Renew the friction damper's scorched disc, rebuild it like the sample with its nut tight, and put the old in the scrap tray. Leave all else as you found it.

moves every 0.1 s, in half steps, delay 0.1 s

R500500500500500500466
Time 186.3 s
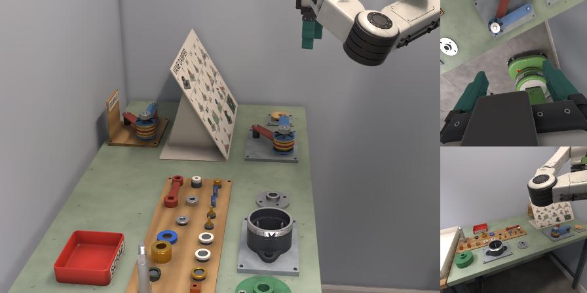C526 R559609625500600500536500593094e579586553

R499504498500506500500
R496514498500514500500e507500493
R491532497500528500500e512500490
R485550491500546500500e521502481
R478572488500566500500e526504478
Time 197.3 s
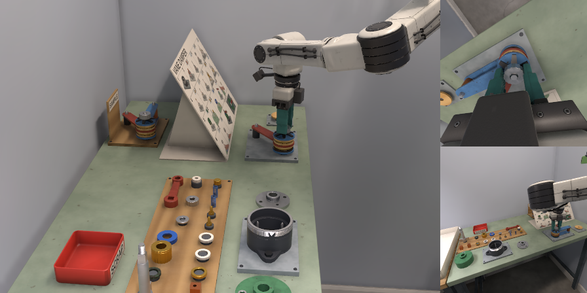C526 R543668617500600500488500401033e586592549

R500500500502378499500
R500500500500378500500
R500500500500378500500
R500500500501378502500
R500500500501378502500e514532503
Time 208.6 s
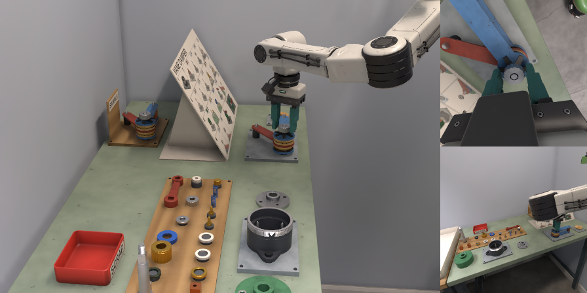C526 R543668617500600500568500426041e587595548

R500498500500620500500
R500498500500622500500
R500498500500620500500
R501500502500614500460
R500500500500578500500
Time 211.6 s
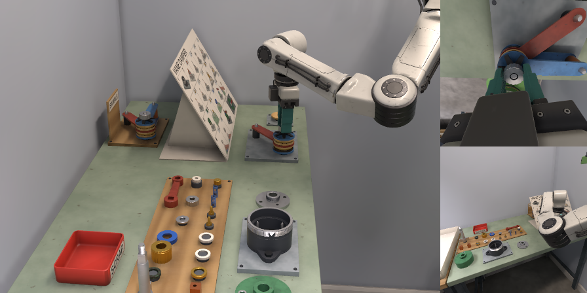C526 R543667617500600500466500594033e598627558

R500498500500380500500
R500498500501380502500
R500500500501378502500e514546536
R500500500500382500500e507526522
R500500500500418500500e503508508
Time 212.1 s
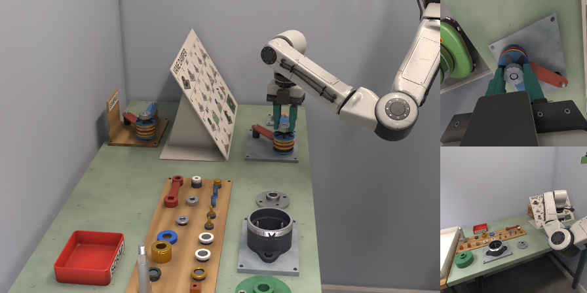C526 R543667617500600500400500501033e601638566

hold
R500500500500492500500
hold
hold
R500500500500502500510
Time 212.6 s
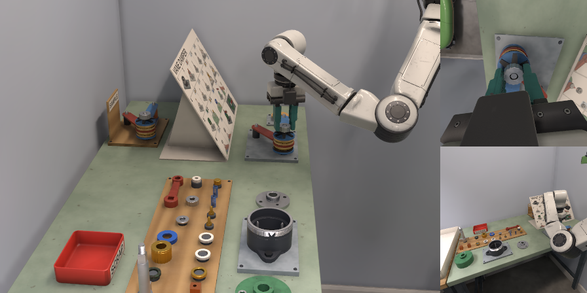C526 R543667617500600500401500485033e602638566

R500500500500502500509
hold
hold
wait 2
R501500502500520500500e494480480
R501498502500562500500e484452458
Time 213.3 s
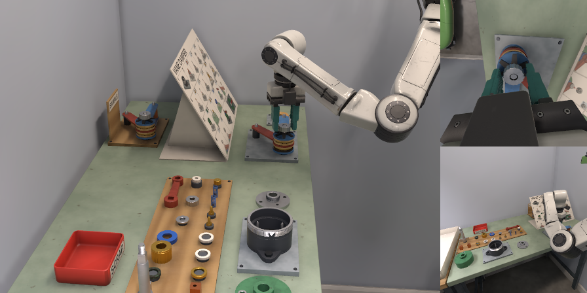C526 R543667617500600500401500487042e601636565

R502498499500598500500
R500500500500616500500e485446462
R500500500500620500500
R500498500500622500500
R500498500502622499500e483450473
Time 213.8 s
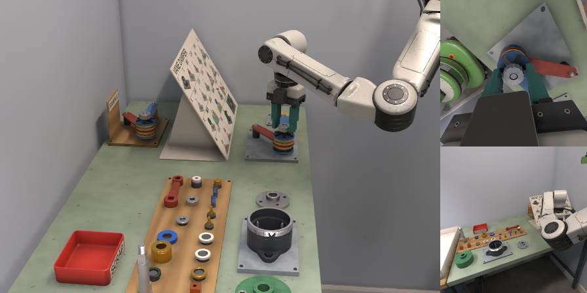C526 R543667617500600500439500579042e597623556

R500498500500620500500
R500500500500620500500
R501500502500622500500e485452484
R500500500500622500500
R500498500500622500500
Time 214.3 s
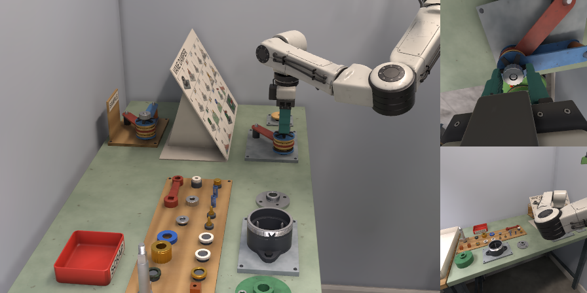C526 R543667617500600500534500594042e592610550

R500498500500620500500
R500498500500616500500
R502500499500612500500
R500500500500614500500
R500500500500618500500
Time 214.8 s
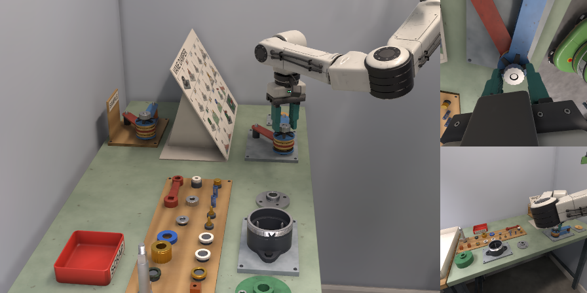C526 R543667617500600500599500515042e589601549

R500498500500622500500
R502498499500622500500
R501498502500622500500
R501500502500622500500e487466502
R500500500500622500500
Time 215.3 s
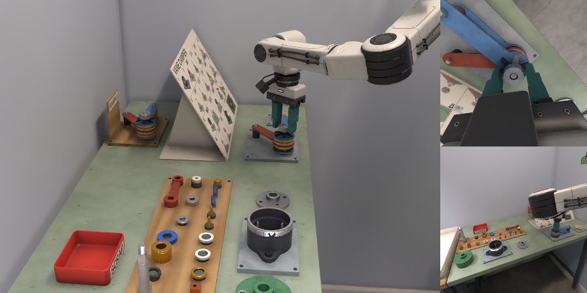C526 R543667617500600500548500412042e586593548

R499500498500620500500
R500498500500618500500
R500498500500612500460e497490499
R500498500500574500500
hold
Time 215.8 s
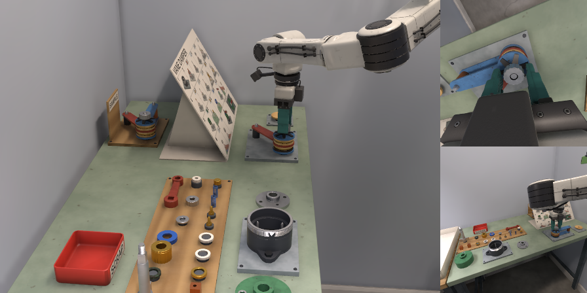C526 R543667617500600500458500409042e585589549

hold
R501500502500500500500
hold
R500500500500496500500
R500500500500456500500
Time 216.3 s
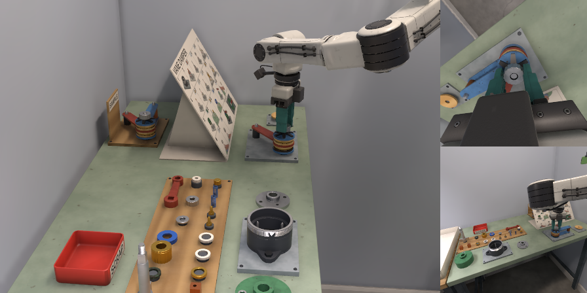C526 R543667617500600500453500412033e585588549

R500500500500408500500
R500500500501384502500
R500500500501380502500e512526497
R500500500500378500500
R500500500502378499500
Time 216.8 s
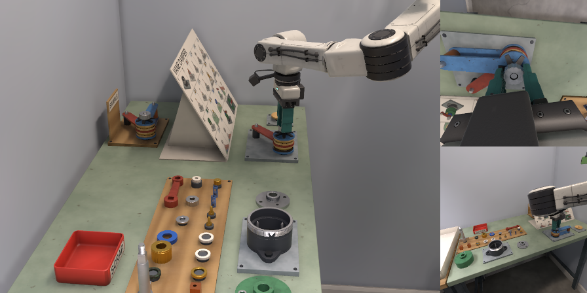C526 R543667617500600500538500407033e587595548

R500500500500378500500
R500500500500378500500e511530502
R501500502500378500500
R500500500500378500500
R500500500501378502500
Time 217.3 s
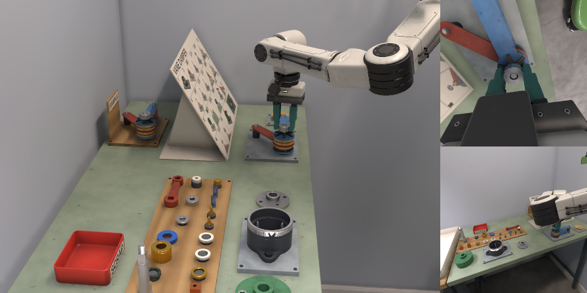C526 R543667617500600500600500494033e590605549

R500500500500378500500
R500500500500378500500e514540510
R500500500501380502500
R500500500500380500500
R500500500500378500500e516546518
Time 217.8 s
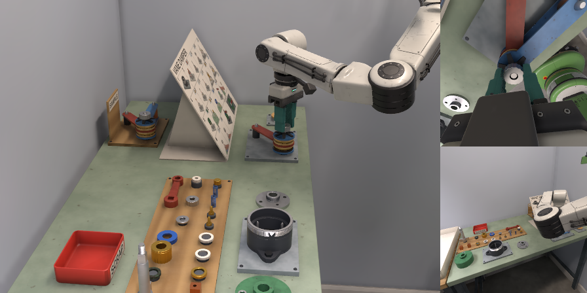C526 R543667617500600500550500586033e594616553

R500500500500378500500
R500500500500378500500
R500500500501378502500e516548525
R500500500500378500500
R500500500500378500500
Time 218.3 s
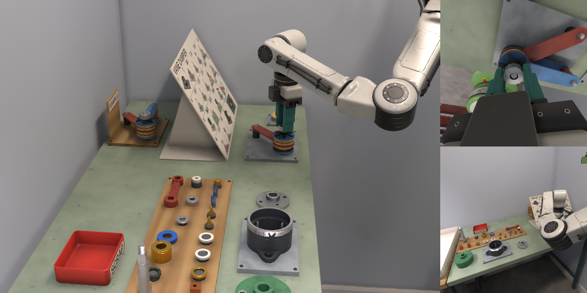C526 R543667617500600500435500576033e599629559

R500500500500378500500e516548535
R500500500500380500500e515540533
R500500500500386500500e507524522
R500496500498424501500e501504504
R500490500500468500500
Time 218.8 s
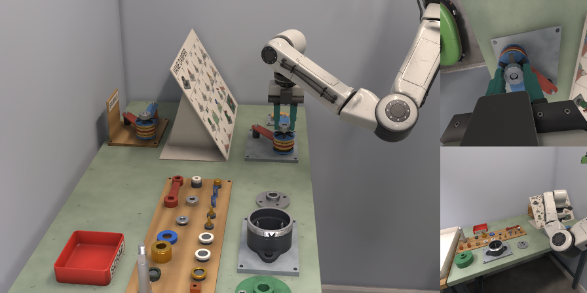C526 R543667617500600500400500492033e601637566

R500490500500494500500
hold
hold
R501494502e495488489
R501490502e492480484
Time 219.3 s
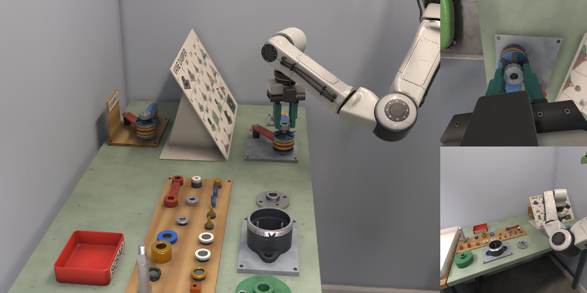C526 R543665617500600500401500485033e600636565

R500484500e489478483
R500476500500504500500e486474483
R493470500500520500500e474450471
R483468499500542500500e464422459
R472478497500568500500e455386448
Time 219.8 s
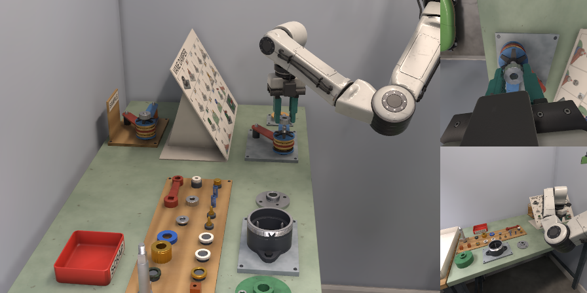C526 R542660617500600500400500496033e594624558

R465490497502590499500e454378456
R462496496502598499500e463410479
R460498497500600500500e470448498
R460498497500602500500e474464505
R460502497500602500500e477468505
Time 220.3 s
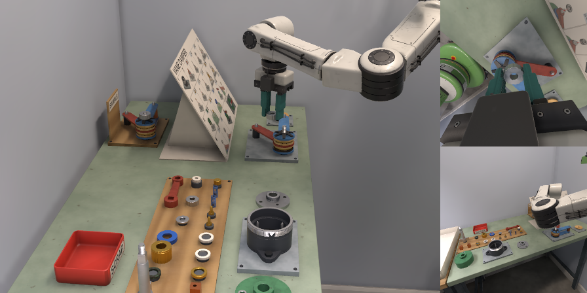C526 R532658616500600500430500571033e585603553

R462522496501598502500e480482510
R466548499501590502500e488512515
R477574498500562500500e498538518
R490590499498530501500e505546518
R497574499498510501500e506536513
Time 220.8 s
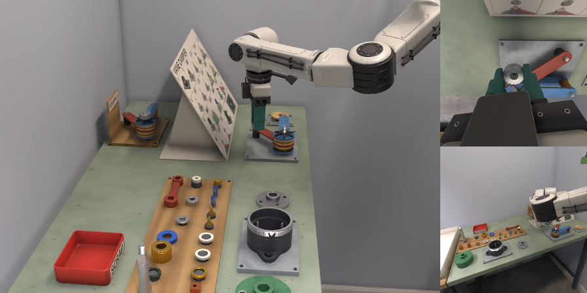C526 R524673616500600500496500600033e582607558

R500548500e504520507
R500522500e504510502
hold
hold
hold
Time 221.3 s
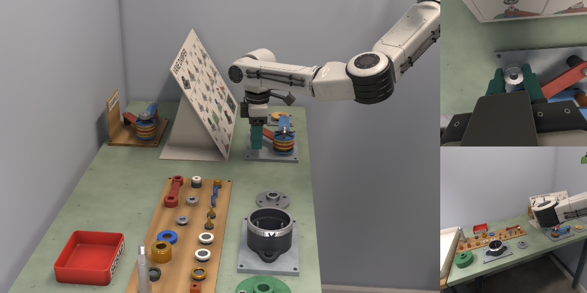C526 R524679616500600500497500600033e583610559

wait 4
R500504500
R501512502
R501520502
R502524499
R502518499
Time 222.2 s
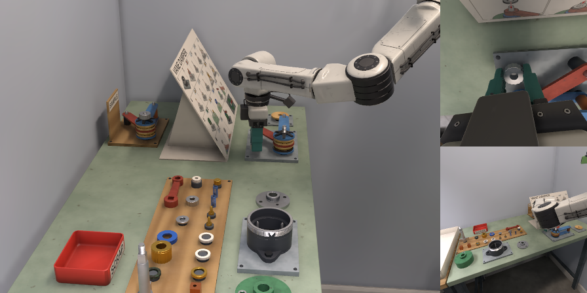C526 R524682616500600500497500600033e583612559

R500510500
hold
R500500500500500500510
R500500500500500500509
hold
hold
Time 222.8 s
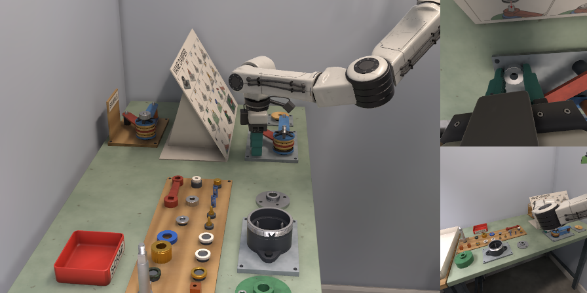C526 R524684616500600500497500600033e583613560

hold
hold
R503498501
R503492501
R500484500
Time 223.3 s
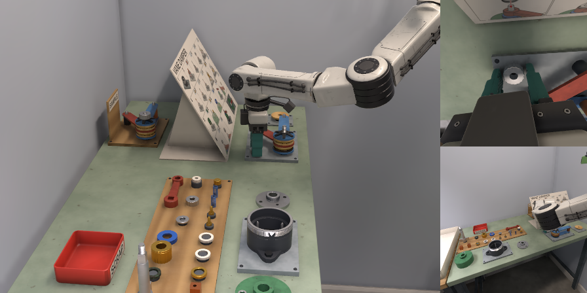C526 R524684616500600500497500600042e583613560

R499472498
R500458500
R501434502501502502500e495464484
R504414502500508500500
R512406507500530500500
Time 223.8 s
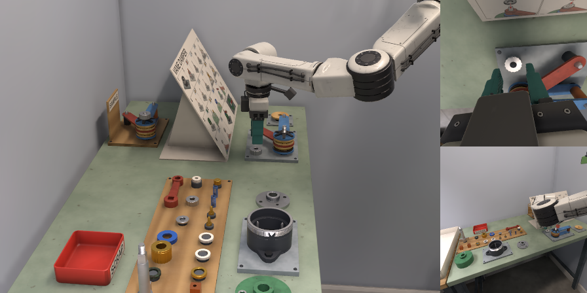C526 R524667616500600500502500600042e582605557

R523412514500554500500
R534444519500576500500
R538478525499590498500e496472493
R541496526499596498500e497478495
R541498526500598500500e498482497
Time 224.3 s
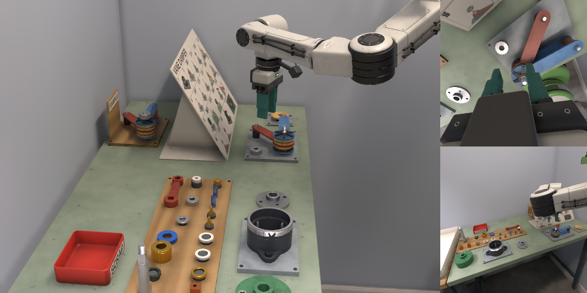C526 R532657621500600500564500577042e581596554

R541500526500598500500e499486496
R539502527500596500500e496486501
R537506524500590500500e496488501
R532512520499580498500e493494504
R523518514499554498500e496504505
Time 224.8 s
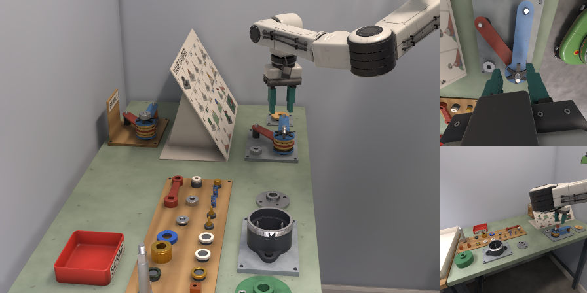C526 R542659627500600500600500504042e580593554

R513522508502528499500e501508502
R507516503502512499500
hold
hold
hold
R500514500
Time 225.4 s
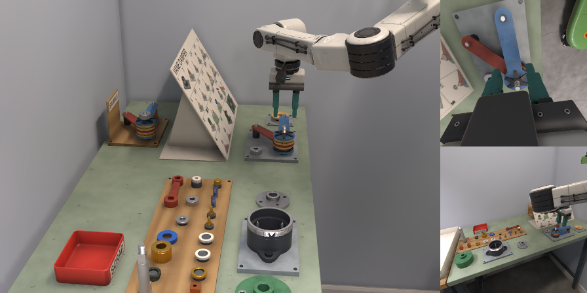C526 R544662628500600500599500490042e580594554

R498530501
R498544501
R500546500
R502534499
R500516500
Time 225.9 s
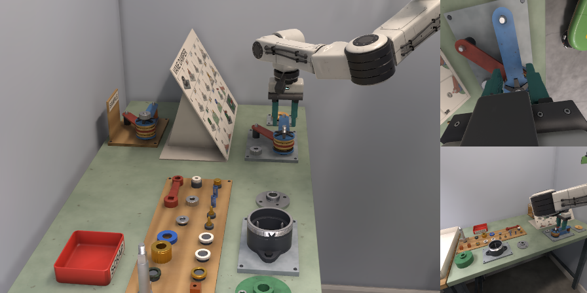C526 R544671628500600500600500490042e581600555

hold
hold
R500500500499498503460
hold
R500500500500500500500
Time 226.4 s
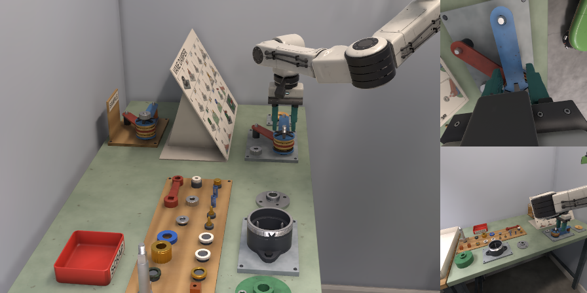C526 R544673628499600500600501491042e581600555

hold
hold
hold
R500498500
R500492500
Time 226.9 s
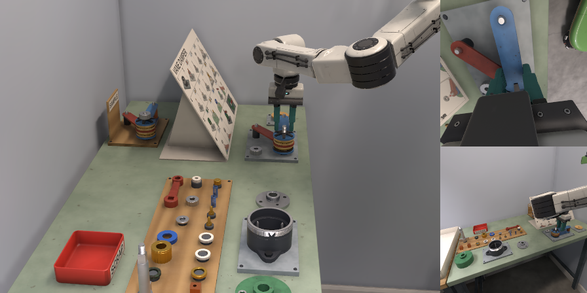C526 R544673628500600500600500491031e581600556

R500486500
R502474499
R500462500
R501452502
R501450497
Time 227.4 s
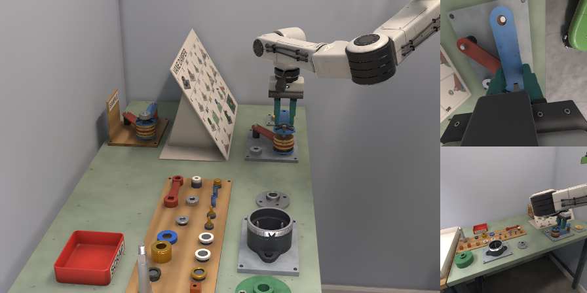C526 R544664628500600500600500491031e581597555

R490454480e505468485
R478464459e513468480
R465476435e525474472
R457488419e533484469
R452494412e532488472
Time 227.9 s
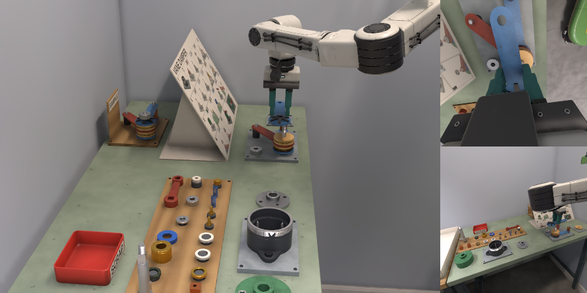C526 R536657613500600500600500491031e585590549

R452498412e526490478
R452498412e521494484
R452500412e519492485
R453510413
R457526419
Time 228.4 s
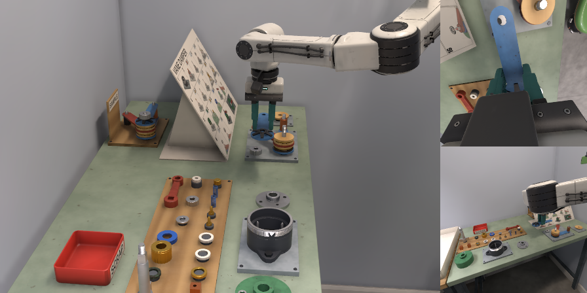C526 R524659592500600500600500491031e591589544

R467554438
R478576459
R490582480e499542513
R497574495e494532513
R501554502
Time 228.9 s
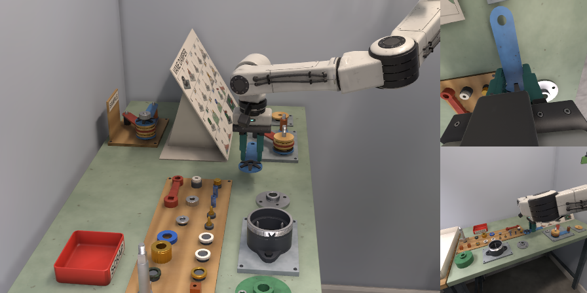C526 R518677582500600500600500491031e591598547

R501532502
R500512500
hold
hold
hold
R501506502
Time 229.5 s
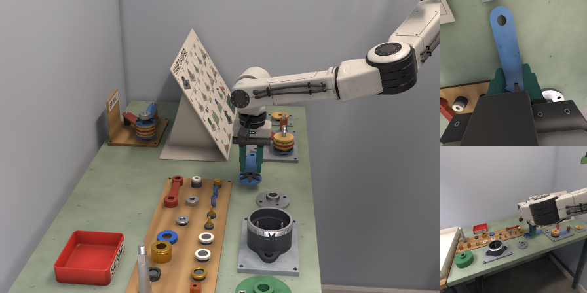C526 R518681582500600500600500491031e590601548

R501516502
R501524502
R500526500
R500520500
R500508500
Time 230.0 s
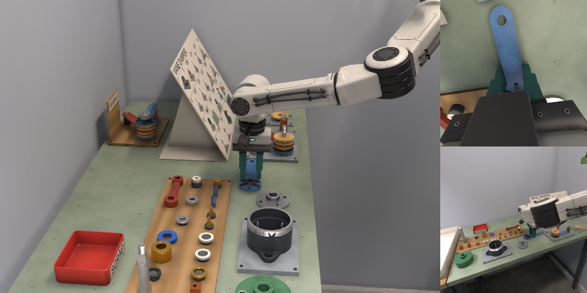C526 R518687583500600500600500491031e590604549

R500500500
R500500500500500500510
R500500500500500500509
hold
hold
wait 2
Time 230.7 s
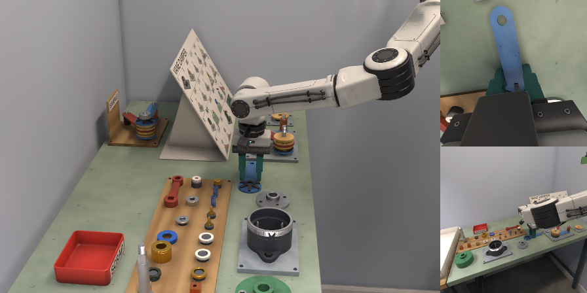C526 R518688583500600500600500491040e590604549

R502498499
R502492499
R500484500
R500472500
R500458500500500500503
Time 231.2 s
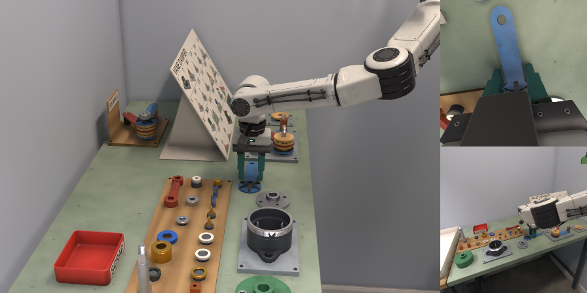C526 R518685583500600500600500491040e591603549

R500432500
R502408506500498500500e501448483
R510394522500490500500e499440484
R521400546499480498500e493444490
R532432579501464497500e487470502
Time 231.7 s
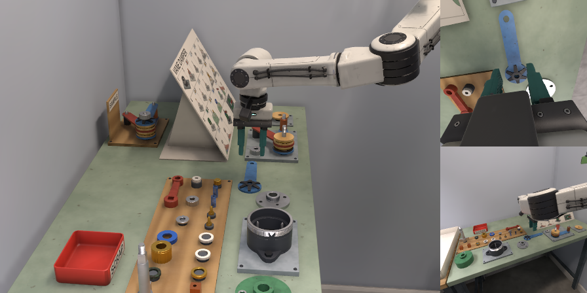C526 R520664586499600500600501496043e590590545

R542468604502452499500e478496514
R546490618500448500500e470510524
R548500617500446500500e465514530
R544506612502448499500
R540512598502454499500
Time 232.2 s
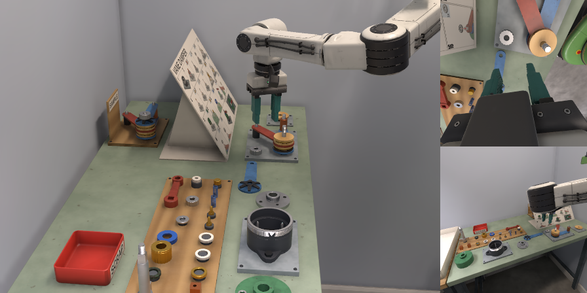C526 R531658614499600500592501539043e583592551

R529520570500468500500
R515524538500482500500
R507516515
hold
hold
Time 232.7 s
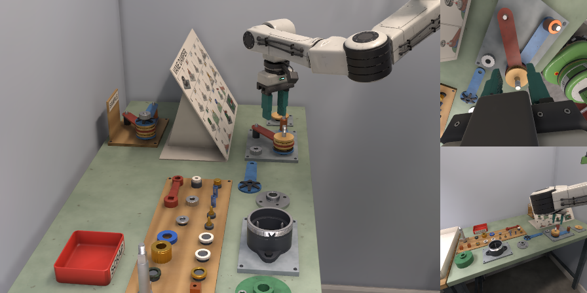C526 R537662626500600500582500557043e579597556

hold
R500510500
R500524500
R500544500
R499556498e504526507
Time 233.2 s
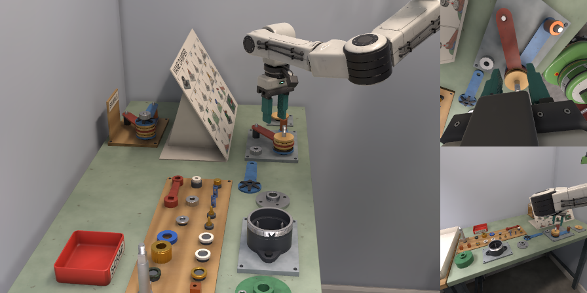C526 R536667626500600500583500556043e580600556

R499556498e503524508
R500546500e503520508
R501530502
R500514500
hold
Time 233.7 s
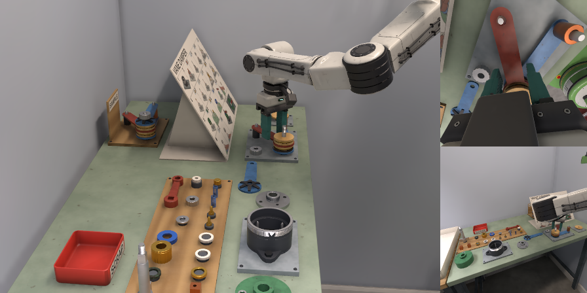C526 R536678626500600500583500556043e581604558

hold
R500500500500498500460
R500500500500498500460
R500498500500500500460
hold
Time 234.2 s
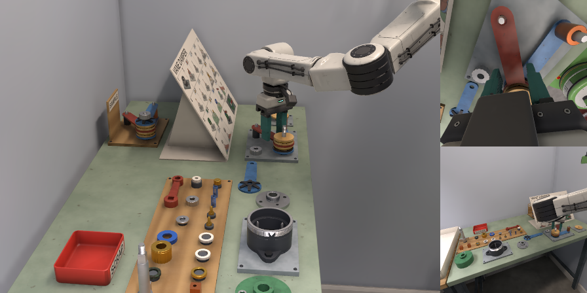C526 R536678626500600500582500557043e581605558

hold
R501500502500500500462
hold
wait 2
R500494500
R500488500
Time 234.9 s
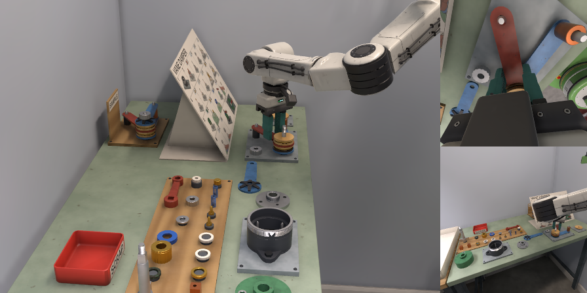C526 R536677626500600500582500557031e581604558

R500476500
R500464500
R500452500
R500444500
R502444499
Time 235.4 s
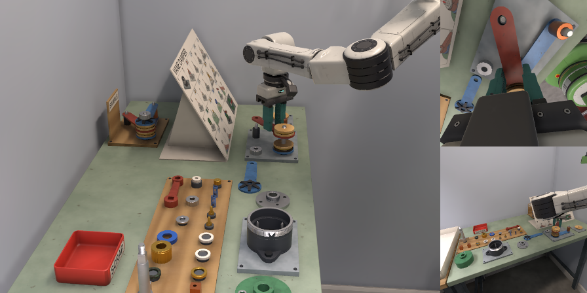C526 R536668626500600500582500557031e580600556

R502448496
R504456476499504498500e509470480
R504464452499510498500e524470468
R509476422500516500500e549474451
R514488405500520500500e565482446
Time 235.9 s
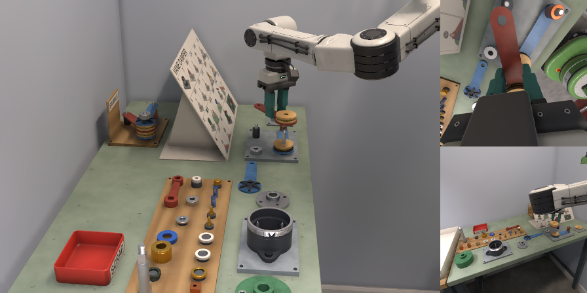C526 R538658614500600500587500549031e585593549

R515496395500520500500e572484446
R513500396500522500500e573484450
R513506396500522500500e571490459
R514520400499520498500e565498467
R511548421499514498500e549514480
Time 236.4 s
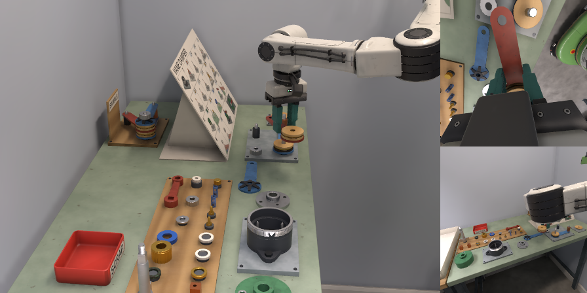C526 R541660589500600500594500533031e604591537

R507574445498510501500e533530493
R503584472498506501500
R502578489
R502556499
R501532502
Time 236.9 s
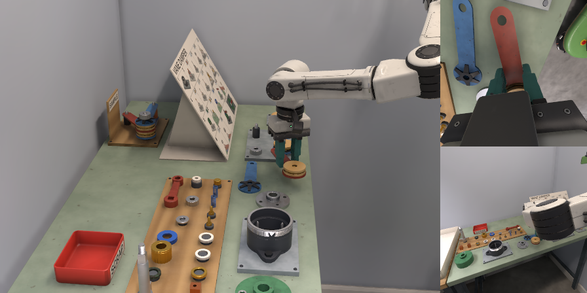C526 R542680582500600500596500529031e609600538

R501514502
hold
hold
hold
R500504500
R498514501
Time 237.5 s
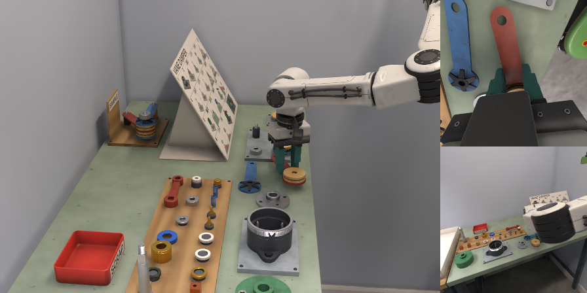C526 R542682582500600500596500529031e609602538

R498522501
R500524500
R500518500
R500508500
R500502500500502500500
